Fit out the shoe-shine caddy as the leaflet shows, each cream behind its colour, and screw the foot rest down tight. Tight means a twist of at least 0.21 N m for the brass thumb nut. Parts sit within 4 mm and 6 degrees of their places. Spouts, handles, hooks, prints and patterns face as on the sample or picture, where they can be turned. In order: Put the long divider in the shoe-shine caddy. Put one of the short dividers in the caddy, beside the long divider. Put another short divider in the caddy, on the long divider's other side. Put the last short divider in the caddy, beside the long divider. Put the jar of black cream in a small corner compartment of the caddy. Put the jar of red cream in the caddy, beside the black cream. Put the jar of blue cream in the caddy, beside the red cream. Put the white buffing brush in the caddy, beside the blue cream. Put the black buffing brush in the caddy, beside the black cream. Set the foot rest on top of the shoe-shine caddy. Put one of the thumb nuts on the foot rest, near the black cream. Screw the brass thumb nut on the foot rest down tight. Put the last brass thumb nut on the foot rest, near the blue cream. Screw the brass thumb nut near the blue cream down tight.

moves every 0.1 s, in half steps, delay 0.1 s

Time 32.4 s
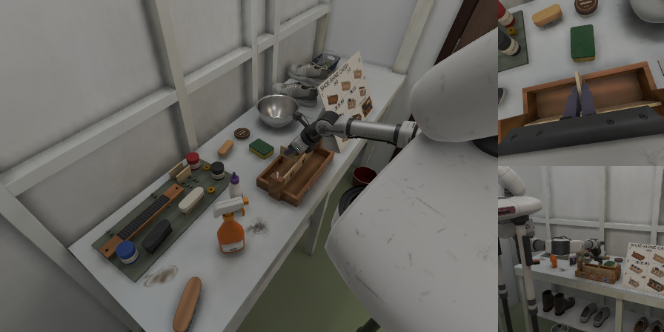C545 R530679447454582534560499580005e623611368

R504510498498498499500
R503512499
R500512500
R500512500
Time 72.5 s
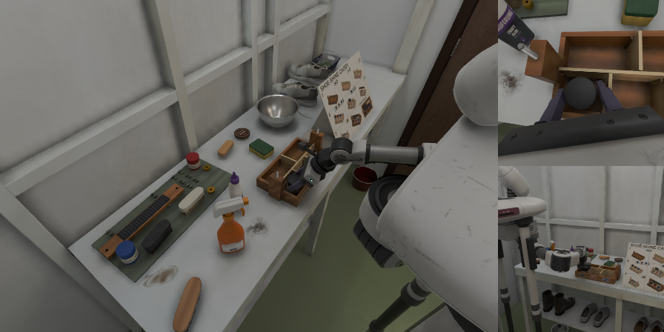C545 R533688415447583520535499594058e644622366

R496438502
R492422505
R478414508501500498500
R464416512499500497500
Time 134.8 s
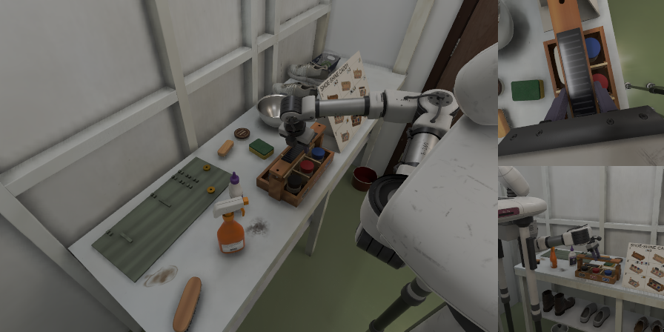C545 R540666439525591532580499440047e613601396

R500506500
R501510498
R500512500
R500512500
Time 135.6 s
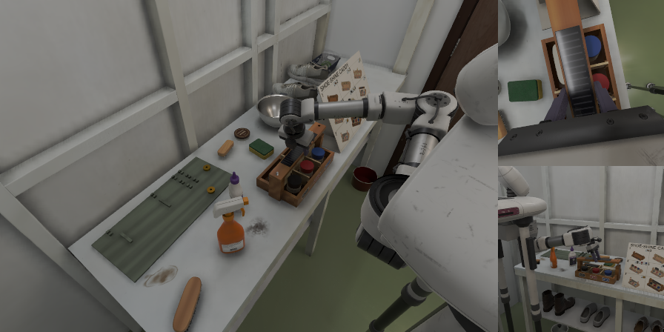C545 R540669439525591532580499440047e612602397

hold
hold
hold
hold
R500492500495500504500
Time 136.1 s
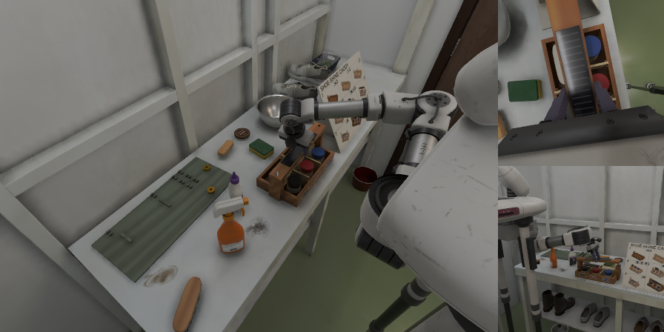C545 R540669439525591532580499440047e612602397

R500484500493500507500
R500480500493500507500
R502482501494498506500
R502488501
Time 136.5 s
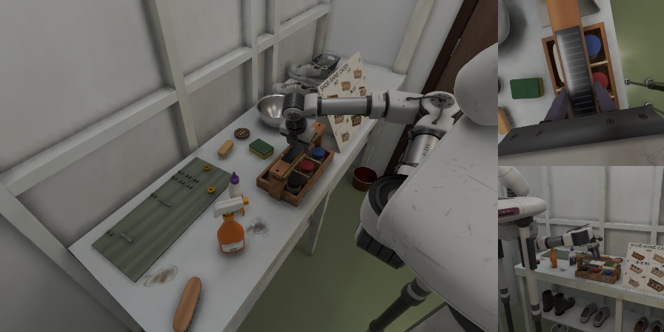C545 R540666439521594527581499441047e614602396

hold
hold
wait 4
R499500497498502499500
R499502497
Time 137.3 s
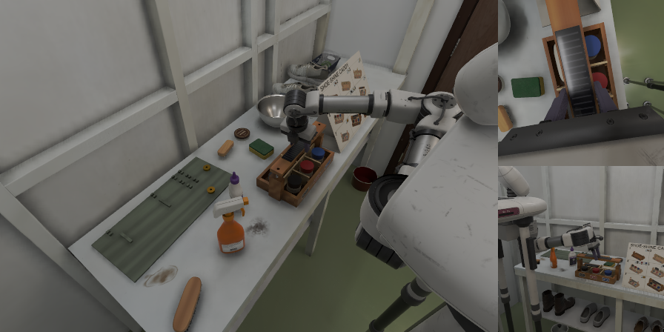C545 R540665439520594527581499441047e615602395

R499504497
hold
R500502500
R500502500
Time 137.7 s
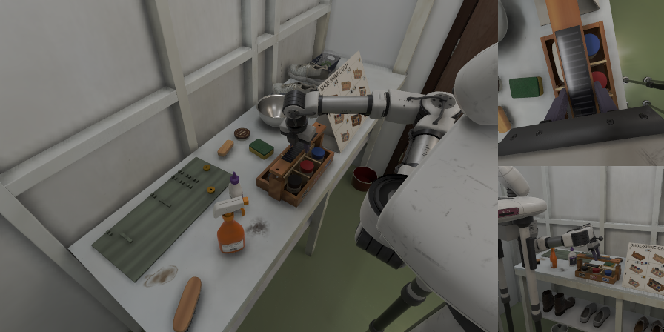C545 R540666439521594526580499441047e614602395

R500502500
R500502500
hold
R500504500
R500508500
R500500500
hold
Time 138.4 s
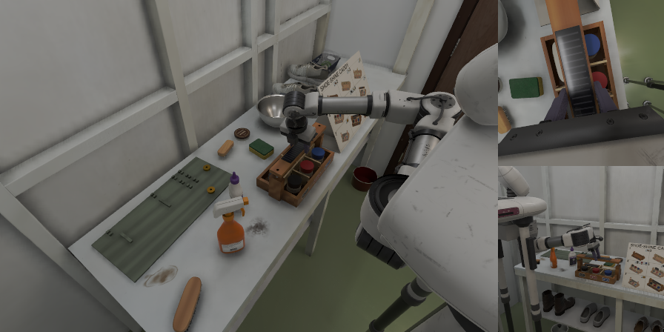C545 R540666439521594526580499440047e614603396

hold
hold
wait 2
R500494500
R500488500
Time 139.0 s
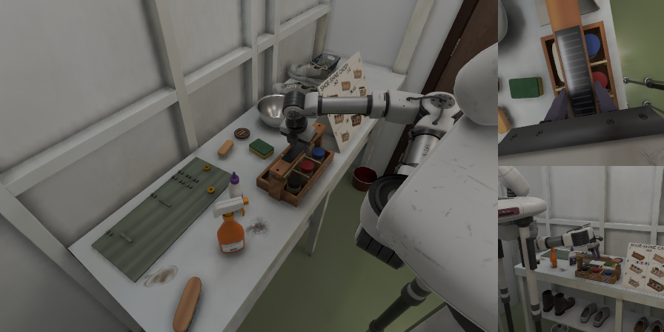C545 R540666439521594526580499441047e614603396

hold
hold
hold
hold
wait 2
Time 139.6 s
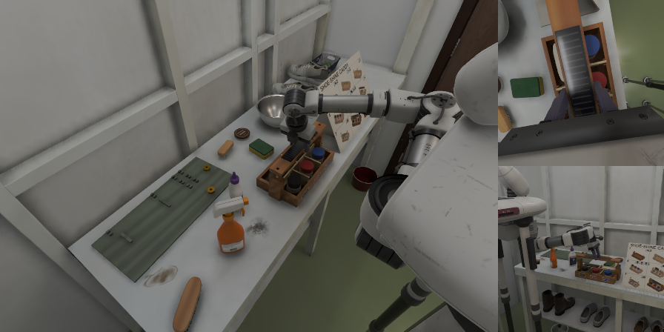C545 R540665439521594526580499441047e614602395

hold
R500500500
R500504500499498497500
R499506502
R499506502
hold
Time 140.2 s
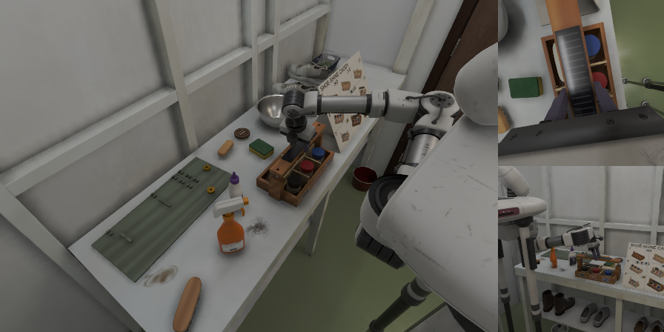C545 R540666439522594526581498441047e614602396

R501502498
hold
R498502499
hold
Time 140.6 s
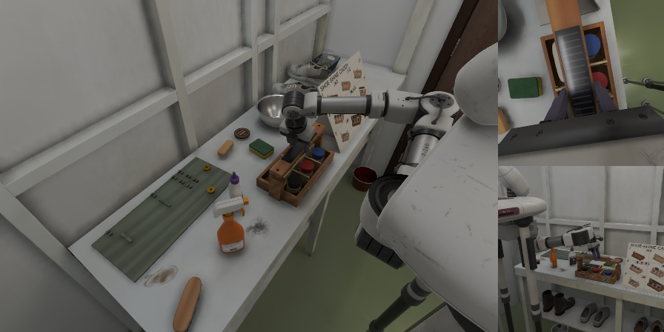C545 R540667439521594526581498441047e614603396

R500502500
R500504500
R501508498
R501510498
